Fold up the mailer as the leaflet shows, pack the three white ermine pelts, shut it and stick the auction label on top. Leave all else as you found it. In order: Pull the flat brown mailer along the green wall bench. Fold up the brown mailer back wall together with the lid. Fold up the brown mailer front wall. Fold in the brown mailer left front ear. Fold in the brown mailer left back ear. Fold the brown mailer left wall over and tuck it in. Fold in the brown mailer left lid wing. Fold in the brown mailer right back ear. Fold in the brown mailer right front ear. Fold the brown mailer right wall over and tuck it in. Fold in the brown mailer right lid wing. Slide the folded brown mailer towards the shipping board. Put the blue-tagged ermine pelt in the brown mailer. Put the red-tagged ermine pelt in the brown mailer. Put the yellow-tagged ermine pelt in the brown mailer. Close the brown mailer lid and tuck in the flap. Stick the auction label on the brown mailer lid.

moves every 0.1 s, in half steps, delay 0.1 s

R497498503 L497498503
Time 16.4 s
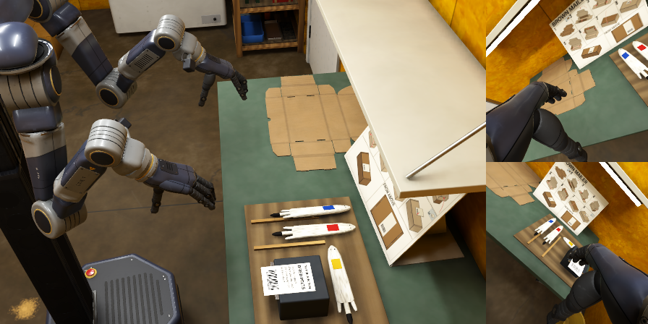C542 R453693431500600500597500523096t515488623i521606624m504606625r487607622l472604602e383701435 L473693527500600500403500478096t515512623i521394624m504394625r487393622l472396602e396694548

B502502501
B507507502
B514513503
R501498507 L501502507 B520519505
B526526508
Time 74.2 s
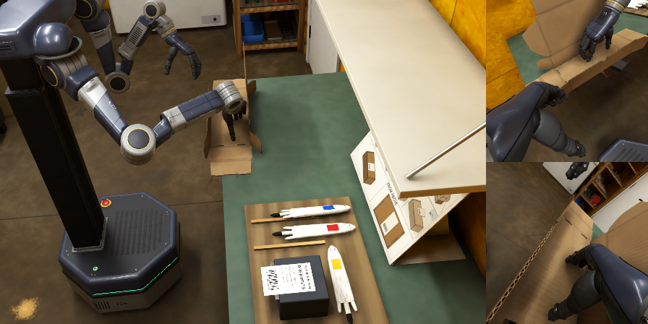C542 R476755576507600501498499600089t514493624i520595627m504599625r488601621l472599605e416710502 L429736634481591463402486516092t515507624i522399626m504400626r487400622l473401605e368746647

Rt501514502i500499500 L494528531490490515500
Rt501515502 L498534530493490515500t501505499i500495499m500494500r500494500l499495497
Rt501516502i500498500 L502538528493490515500
L504534524493492513500
Rt501514503i500499500 L501518513496496507500
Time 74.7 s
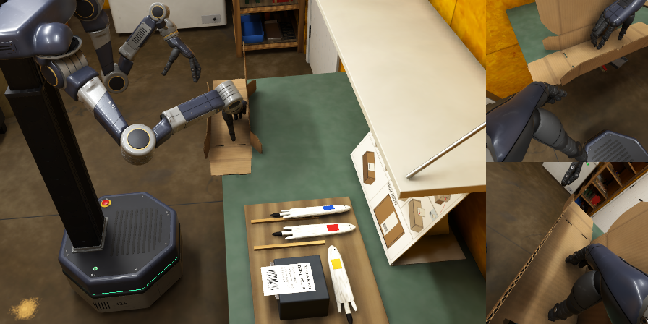C542 R476755576507600501498499600089t514493624i520595627m504599625r488601621l472599605e416710502 L428744641473585454404475509096t515512623i522396625m503393626r487393622l472398603e365746647

Rt501513503m501498501
Rt501512502i501500500
Rt501513502
Rt501517502i500497500m501497501
hold
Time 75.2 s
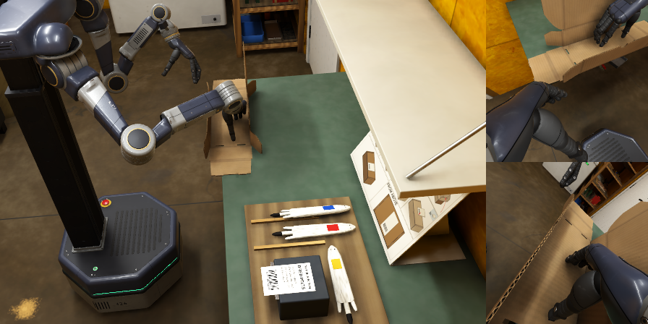C542 R476755576507600501498499600089t514493624i520595627m504599625r488601621l472599605e416710502 L427745641473584454404474509096t516513623i522396625m503393626r487393622l472398604e365746647

Rt501515503i500498500 L504500499
Rt501514503i500499500m500498501
Rt501512503
Rt501513502
Rt501516502i500497500m501497501
Rt501519502i501496500m501496501
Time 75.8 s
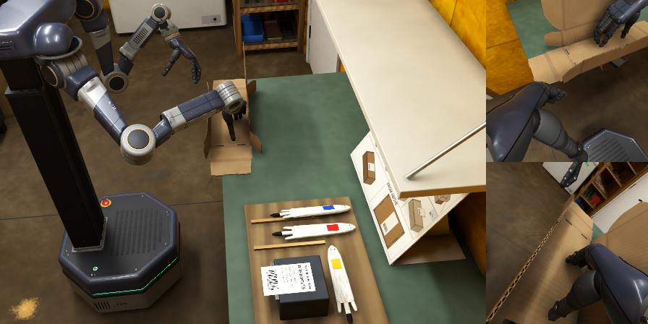C542 R476755576507600502498498600089t514493625i520595627m503599625r488601621l472599605e416710502 L428744641473584454404474509096t516513623i522396625m503393626r487393622l472398604e365746647

Li499498499m500504500r500501500
Li497498499m500522496r500515501l500502501
Li495498499m501549481r501549490l502528505
Li495497499m502555458r502561465l506556490
Lm502538455r503548449l506558462
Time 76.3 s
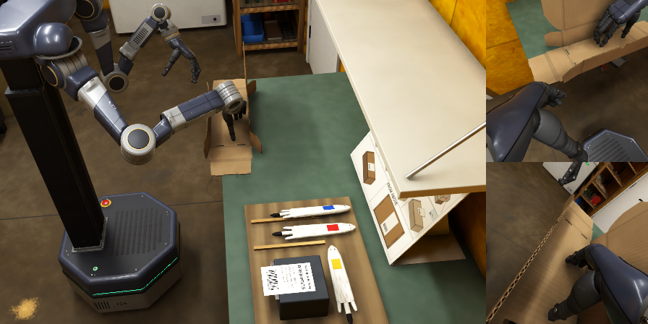C542 R476755576507600501498499600089t514493624i520595627m503599625r488601621l472599605e416710502 L428745641473584454404474509079t516512623i517395624m505442606r488441611l475429609e365746647

Lr501520458l503533454
Lm501503488r501504480
Lm501501496l500499487
Lr501500498
Rt501516503i500498500m501497501 Lm500500499r500499496l501499497
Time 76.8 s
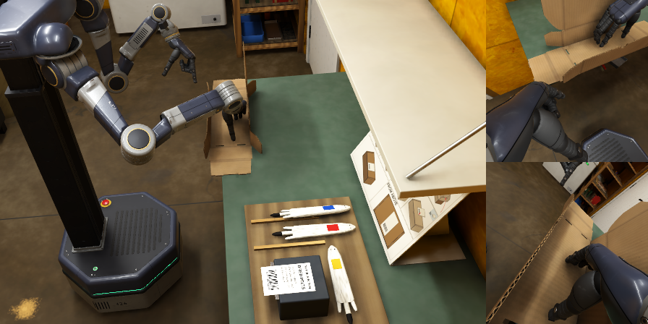C542 R476755576507600501498499600089t514493624i520595627m503599625r488601621l472599605e416710502 L428745641473584454404474509071t516512623i515396624m506457575r490461570l478462562e365746647

Rt501514503i500499500
Rm501498501 Lr500500498
Rt501513502 Lr500500499
Rt501514502
Rt501517502i500497500m501497501
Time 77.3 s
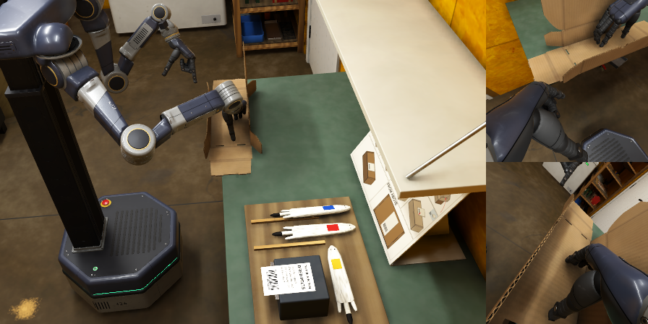C542 R476755576507600501498499600089t514493624i520595627m503599625r488601621l472599605e416710502 L428745641473584454404474509071t516512623i515396624m506457574r490460566l479461560e365746647

Rt501517503
Rt501515503i500498500
Rt501514503i500499500
Rm501498501
Rt501516502i500498500m501497501
Rt501517502i500497500
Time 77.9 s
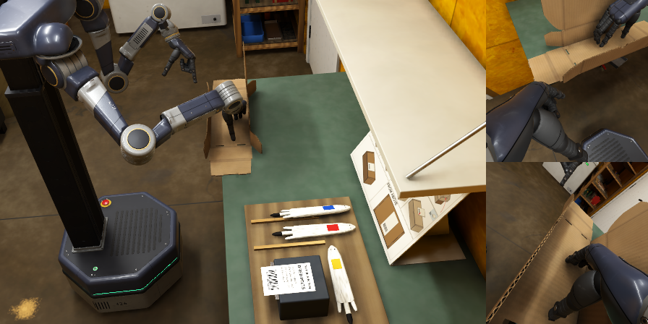C542 R476755576507600502498498600089t514493625i520595627m503599625r488601621l472599605e416710502 L428745641473584454404474509071t516512623i515396624m506457574r490460566l479461560e365746647

Rt501519502i500496500m501496501
Rt501518503i500497500
Rt501516503i500498500m501497501
Rt501514503i500499500
R499526496m501498501
R497512497t501515502m501497501
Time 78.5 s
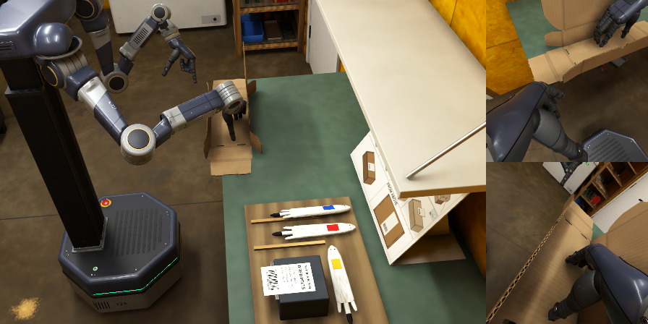C542 R476755576507600501498499600088t514494625i520595627m503599625r488601621l472599605e416710502 L428745641473584454404474509071t516512623i515396624m506457574r490460566l479461560e365746647

R493502507497500503500t501516502i500497500
R485500522498502507500t501516502i500496501m501496501
R477500536498502510500t502511501i501499500m500498500
R472500543500502508500t502505501i501503499
R474500545500502508500t502498500i501506498m500501500e512498516
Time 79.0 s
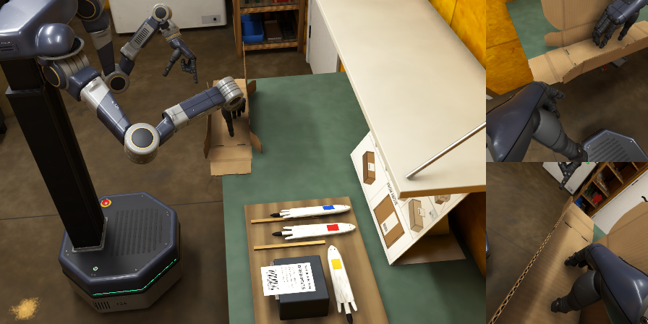C542 R473754580502600500500500600070t514507627i520589628m504596626r488601621l472599605e418709504 L428745641473584454404474509071t516512623i515396624m506457574r490460566l479461560e365746647

R474498545500504508500t501494499i501508498m500502500e515496516
R477498545500504508500t501493499i501509498m500503500e514498517
R477498542500504508500t500489498i501513497m500504500e514500520
R481498532501502507500i500512496e511500517
R488498517i500508498
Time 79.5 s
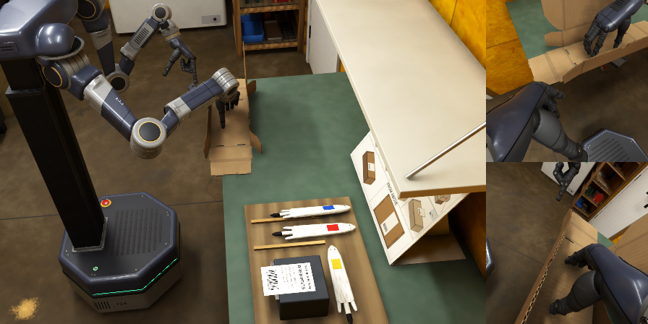C542 R467754592494600499503501600086t515497625i521597627m504599626r488601621l472599605e422709509 L428745641473584454404474509071t516512623i515396624m506457574r490460566l479461560e365746647

Ri500502499
R497500500500500500500
hold
hold
hold
